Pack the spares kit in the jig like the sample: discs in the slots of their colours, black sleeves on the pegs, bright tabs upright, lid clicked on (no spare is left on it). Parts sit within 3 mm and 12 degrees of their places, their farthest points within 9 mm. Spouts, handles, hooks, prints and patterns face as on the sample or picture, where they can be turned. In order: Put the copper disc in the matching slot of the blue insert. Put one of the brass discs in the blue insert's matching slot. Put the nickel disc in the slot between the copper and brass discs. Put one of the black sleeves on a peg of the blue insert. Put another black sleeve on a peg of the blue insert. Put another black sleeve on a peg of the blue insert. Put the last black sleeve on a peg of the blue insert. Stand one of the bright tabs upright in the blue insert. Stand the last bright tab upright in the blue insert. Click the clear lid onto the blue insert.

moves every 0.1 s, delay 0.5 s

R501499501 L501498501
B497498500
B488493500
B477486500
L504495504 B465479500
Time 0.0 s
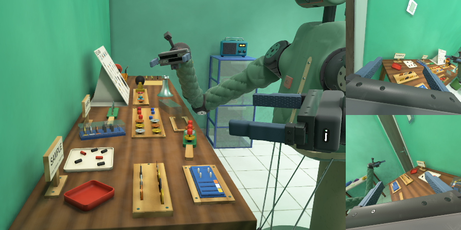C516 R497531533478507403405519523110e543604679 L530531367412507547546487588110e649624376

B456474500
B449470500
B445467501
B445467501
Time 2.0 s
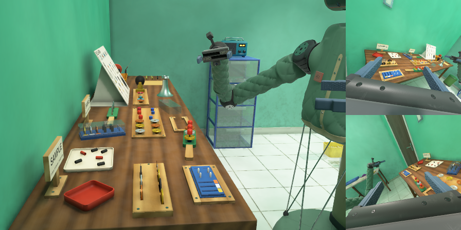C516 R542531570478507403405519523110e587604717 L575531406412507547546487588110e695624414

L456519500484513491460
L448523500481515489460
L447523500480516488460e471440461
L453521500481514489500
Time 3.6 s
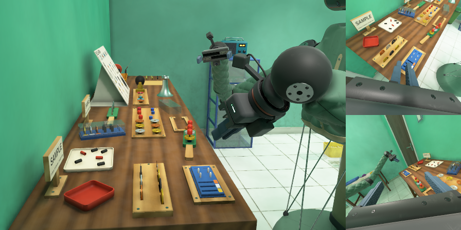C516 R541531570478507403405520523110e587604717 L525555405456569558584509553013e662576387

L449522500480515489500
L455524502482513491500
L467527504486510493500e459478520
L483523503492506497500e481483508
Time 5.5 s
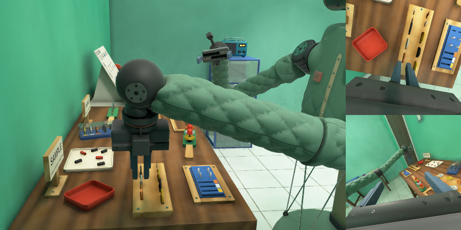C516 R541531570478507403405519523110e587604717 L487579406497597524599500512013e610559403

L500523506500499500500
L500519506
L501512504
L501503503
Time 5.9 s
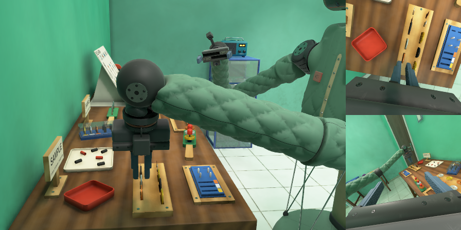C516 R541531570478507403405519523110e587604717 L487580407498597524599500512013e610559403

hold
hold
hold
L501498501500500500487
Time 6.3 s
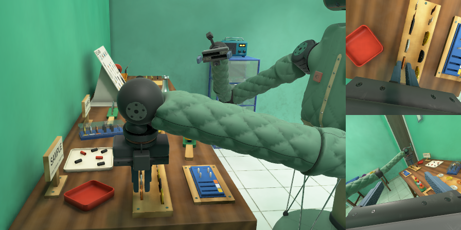C516 R541531570478507403405520523110e587604717 L487588409498597524599499513013e611562404

hold
hold
hold
hold
L501494501
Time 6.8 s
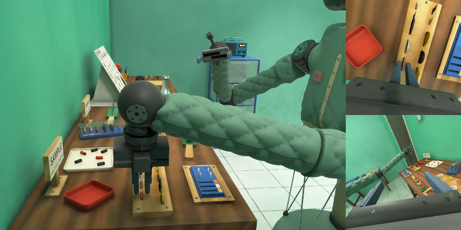C516 R541531570478507403405520523110e587604717 L487589409498597524599499513013e612563404

L501488501
L504477503500496501500
L508470505501490502500
L516474508502481503500
L523485512503474503500
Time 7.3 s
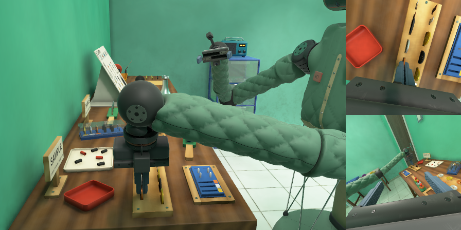C516 R541531570478507403405520523110e587604717 L487589409498597524599499513002e612563404

L527494513503470504500
L527497514503469504500
L527498514503469504500
L526498514504469504500e534511489
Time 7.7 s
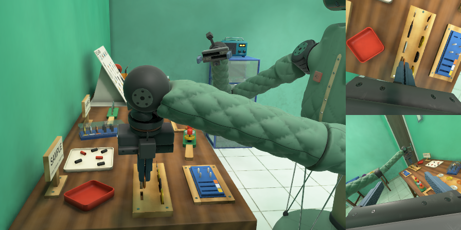C516 R541531570478507403405520523110e587604717 L489580410494597524598501522002e613561402

L527498514504468504500
L527498514503468504500
L527497514503469504500
L526497514503469504500
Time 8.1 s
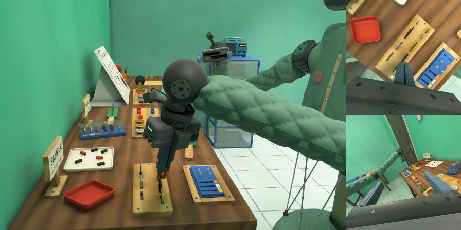C516 R541531570478507403405519523110e587604717 L499578415479595522580504560002e629565394

L526498513503469504500
L526501513503470504500
L524508512503473504500
L520515510502478503500
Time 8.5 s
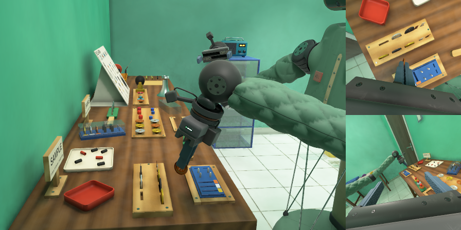C516 R541531570478507403405519523110e587604717 L510578420465593513546505589002e645567388

L511516506502487501500
L504511503501494500500
L501505501
hold
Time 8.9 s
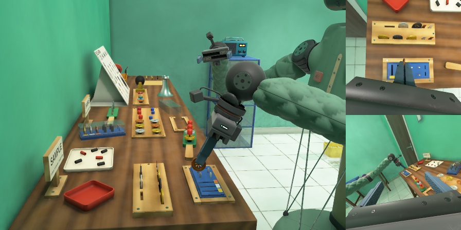C516 R541531570478507403405520523110e587604717 L520579425457590500504502600002e657565385

hold
hold
hold
L501500501500501501500
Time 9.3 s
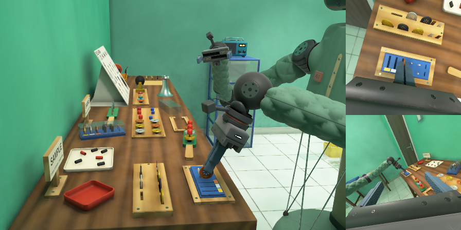C516 R541531570478507403405520523110e587604717 L524585427456589494487500599002e662566384

L501501501
L501503500
L500504501
L500504501
L501504501
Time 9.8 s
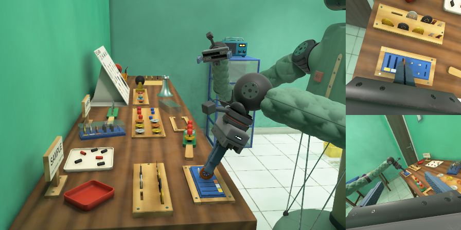C516 R541531570478507403405519523110e587604717 L524585427456589494488500599002e662566384

L501504501
L501503501
L501501501
hold
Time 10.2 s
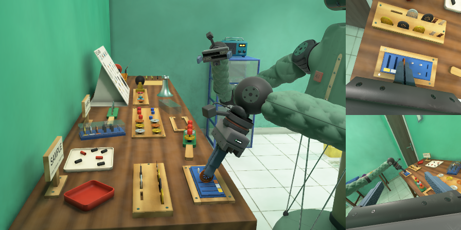C516 R541531570478507403405519523110e587604717 L524587427455589495488500599002e663566384

L501499501
hold
hold
L500498501500500500511
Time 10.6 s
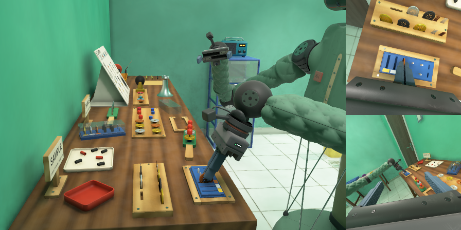C516 R541531570478507403405519523110e587604717 L524589427455589495488500599002e663567384

hold
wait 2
L502497501
L503493501
L504487501500499500500
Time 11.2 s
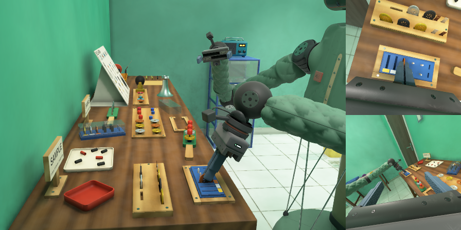C516 R541531570478507403405519523110e587604717 L524590427455589495488500599004e664567384

L504478499500494500500
L502472496501487499500
L493478493503478498500
L485488489504471497500
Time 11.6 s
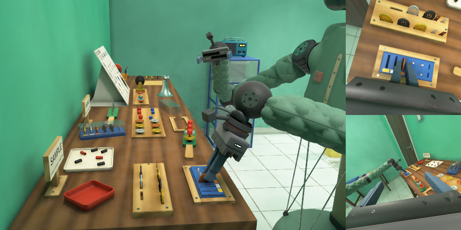C516 R541531570478507403405520523110e587604717 L525589427455589495488500599013e664567384

L480495488504468497500
L479496487503468497500
L480497487503468497500
L480497487504468497500
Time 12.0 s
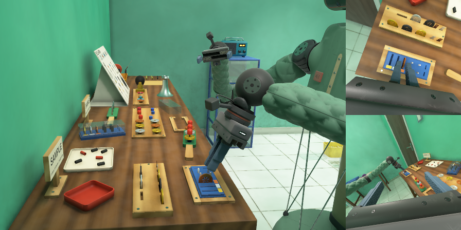C516 R541531570478507403405519523110e587604717 L525581426457590490476499597013e662565384

L480497487504468497500e460498514
L480497487503468497500e463482509
L480496486503468497500e466471506
L480497487504468497500e466468507
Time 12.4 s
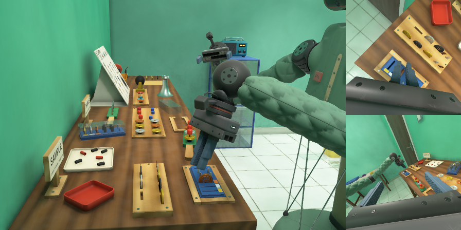C516 R541531570478507403405520523110e587604717 L517579420468592479436496577013e647570388

L480501486504468497500e468468508
L482507485503470497500e470471509
L487516486502477498500e479484508
L492523488502484499500e487498507
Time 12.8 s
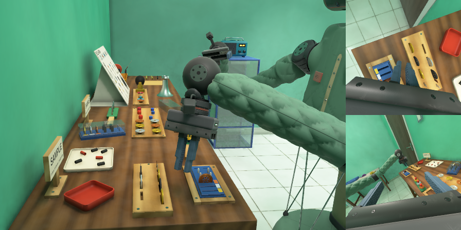C516 R541531570478507403405520523110e587604717 L508579415484595473408496540013e633568394

L497521492
L500512496
L501503500
hold
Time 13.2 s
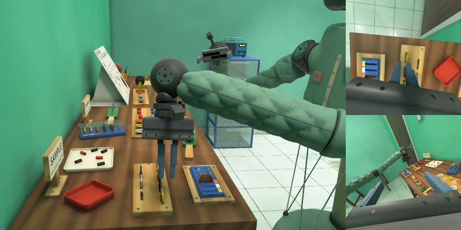C516 R541531570478507403405520523110e587604717 L500582409501597474400500498013e621555396

L500498501
hold
hold
hold
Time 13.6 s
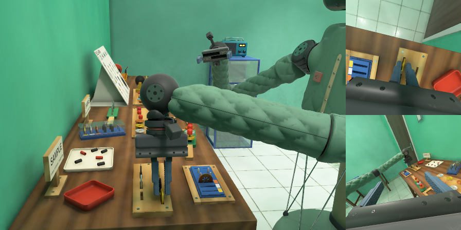C516 R541531570478507403405519523110e587604717 L498589406504597476401501488013e619555397

L502497500
L503497500500499501500
hold
hold
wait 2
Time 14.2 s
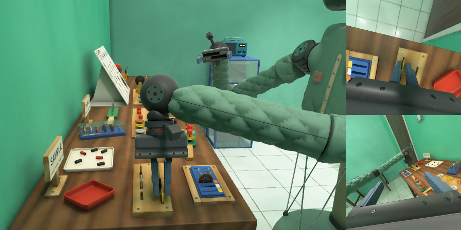C516 R541531570478507403405520523110e587604717 L498589406503597476401500488013e619555397

hold
L501498501500500500487
hold
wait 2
L501495501
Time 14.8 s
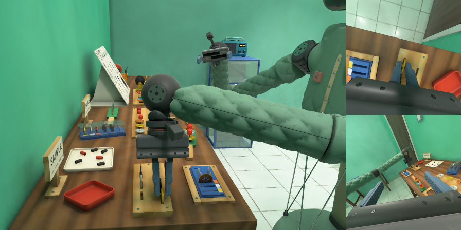C516 R541531570478507403405520523110e587604717 L498589405503597476401500487013e620555396

L501491501
L503482502499503500500
L506474503499507501500
L510472504498514501500
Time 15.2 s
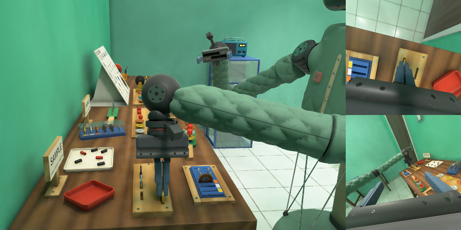C516 R541531570478507403405520523110e587604717 L498589405503597476401500487002e620555396

L515479507497523502500
L518489508496529503500
L519495509496531503500
L519498509496531503500
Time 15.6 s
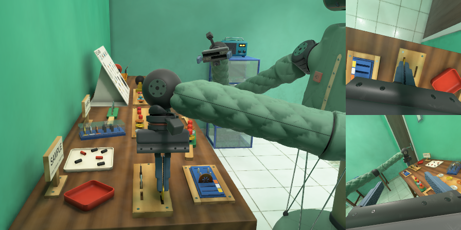C516 R541531570478507403405520523110e587604717 L499585406502597475400499490002e620554396

L519498509496531503500
L519498508497530503500
L519498509497530502500
L519498509496530503500
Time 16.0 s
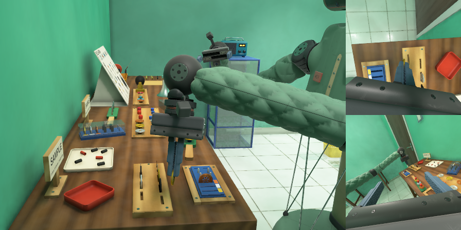C516 R541531570478507403405519523110e587604717 L505578408490596472403496523002e629551391

L519498509496531503500
L519498509496531503500
L519498509497531503500
L518504509497529503500e527493495
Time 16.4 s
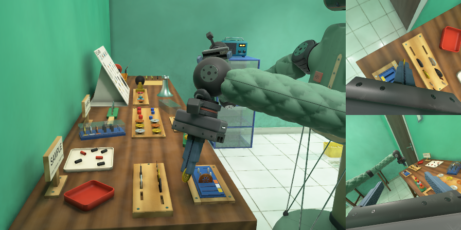C516 R541531570478507403405519523110e587604717 L512578411474593475422495563002e643549385

L516512507497526502500e524495496
L511515505498518502500
L506514503499510501500
L502508502
